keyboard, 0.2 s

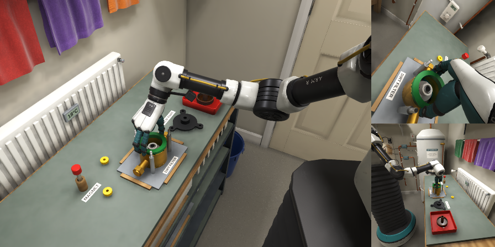R -97 652 625, -1 100 1, -56 1 -83, 84, tips 15 -3 124, 23 97 125, 6 96 125, -10 42 56, -22 42 51. Base. Camera 756, 1 67 74, 100 -2 0

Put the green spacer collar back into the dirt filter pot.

> f1 x14 thumb -1 -12 -1 index 1 5 0 middle 0 5 0
